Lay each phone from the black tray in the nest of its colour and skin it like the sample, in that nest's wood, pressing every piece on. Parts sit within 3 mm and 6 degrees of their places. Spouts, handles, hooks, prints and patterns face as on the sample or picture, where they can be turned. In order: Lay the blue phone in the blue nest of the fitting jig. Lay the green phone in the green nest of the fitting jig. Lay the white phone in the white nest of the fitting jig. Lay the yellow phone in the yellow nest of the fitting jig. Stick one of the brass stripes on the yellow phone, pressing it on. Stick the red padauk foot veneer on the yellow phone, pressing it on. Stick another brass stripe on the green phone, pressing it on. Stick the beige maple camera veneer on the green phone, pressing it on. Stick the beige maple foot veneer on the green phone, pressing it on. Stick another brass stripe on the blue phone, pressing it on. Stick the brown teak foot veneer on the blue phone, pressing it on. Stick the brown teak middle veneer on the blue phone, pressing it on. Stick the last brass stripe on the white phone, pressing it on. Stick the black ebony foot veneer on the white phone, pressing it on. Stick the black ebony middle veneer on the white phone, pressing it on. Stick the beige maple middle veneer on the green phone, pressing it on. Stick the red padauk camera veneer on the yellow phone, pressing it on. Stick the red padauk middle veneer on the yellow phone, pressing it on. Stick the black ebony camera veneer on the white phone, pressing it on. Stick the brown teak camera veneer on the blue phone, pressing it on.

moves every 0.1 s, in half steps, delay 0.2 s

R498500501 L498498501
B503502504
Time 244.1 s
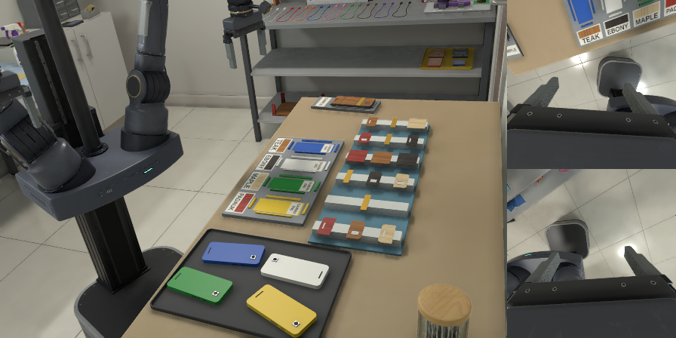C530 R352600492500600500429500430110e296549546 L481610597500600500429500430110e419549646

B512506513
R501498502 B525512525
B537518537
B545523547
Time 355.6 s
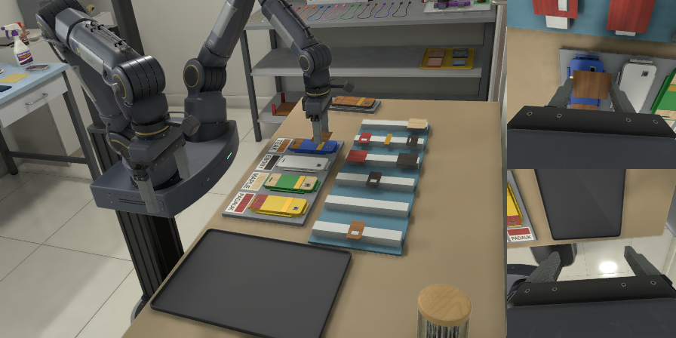C530 R440623453500600500461500408110e393549513 L522665573501600500461500408061e488558625

L483520514
L493512504
hold
L499500503
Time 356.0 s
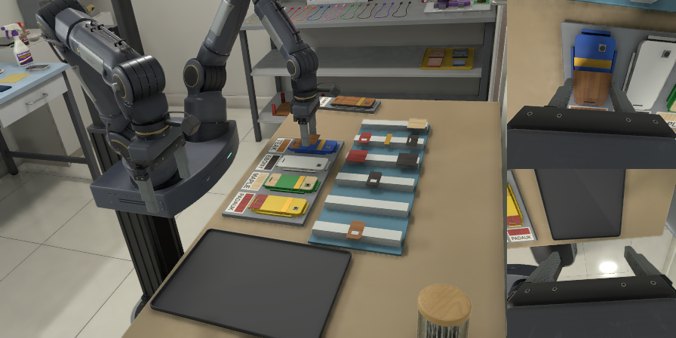C530 R440623453500600500461500408110e393549513 L517669577500600500461500408061e487557626

hold
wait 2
L500506500
L500512500
L500512500
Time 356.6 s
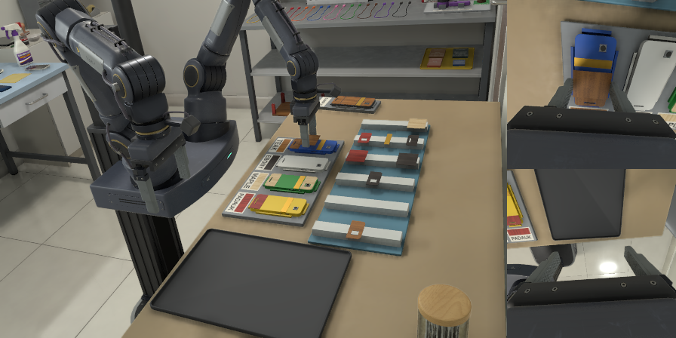C530 R440623453500600500461500408110e393549513 L517670577500600500461500408061e488557626

L499508503
L499506503
L499504503498500501510
L498500501498500501506
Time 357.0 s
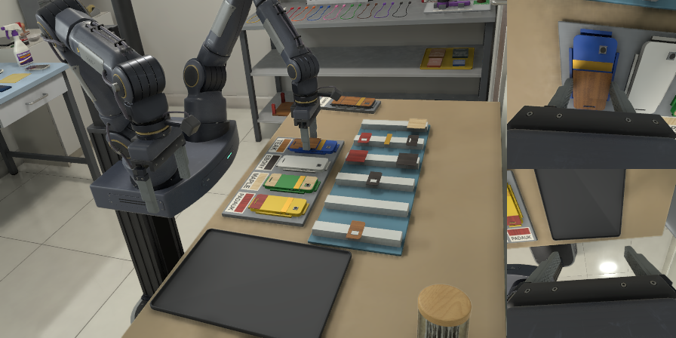C530 R440623453500600500461500408110e393549513 L517672577500600500461500408061e488558625

hold
hold
hold
hold
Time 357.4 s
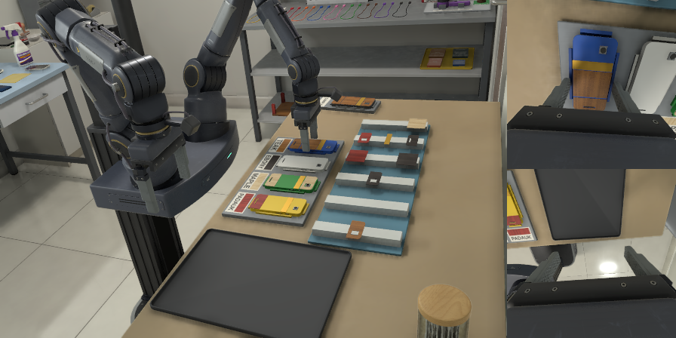C530 R440623453500600500461500408110e393549513 L517672577500600500461499408071e489558625

hold
L499490503
L499484503500500500472
L498486501
hold
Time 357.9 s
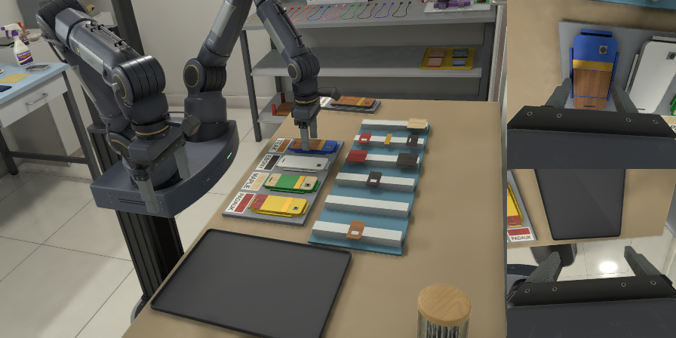C530 R440623453500600500461500408110e393549513 L517671577500600500461500408053e488558626

hold
L499500503
L499506503
L498512501
L498510501
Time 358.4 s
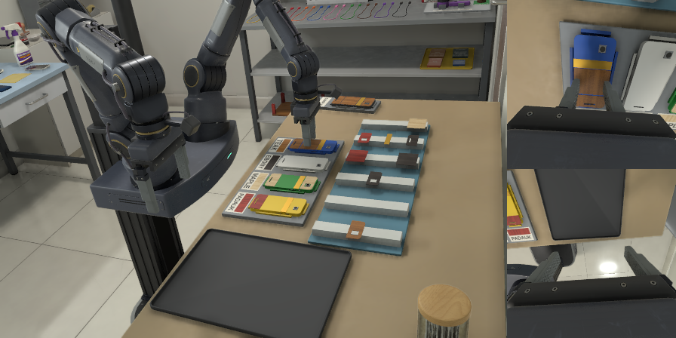C530 R440623453500600500461500408110e393549513 L517670577500600500461500408039e488558626

L499506503
hold
L499504503
L499506503
L499508503
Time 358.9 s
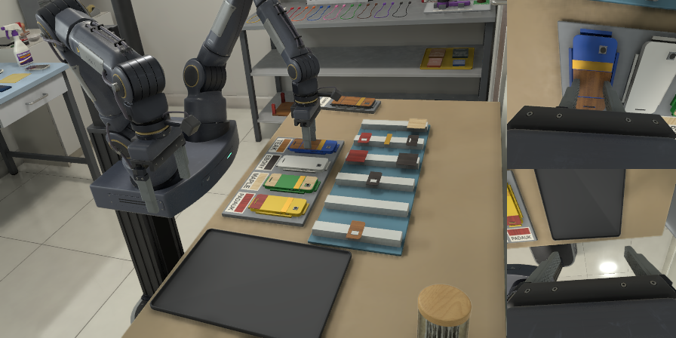C530 R440623453500600500461500408110e393549513 L517672577500600500461500408039e489558625

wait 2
L499496503
L501480502
L513464498
L531454496499500498534
L561462490
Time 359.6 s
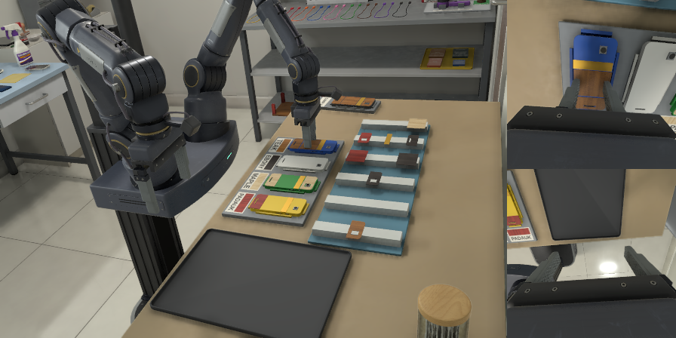C530 R440623453500600500461500408110e393549513 L518670577500600500461500408039e488557626

L585478486500500500500
L598492484
L604496485
L603498484
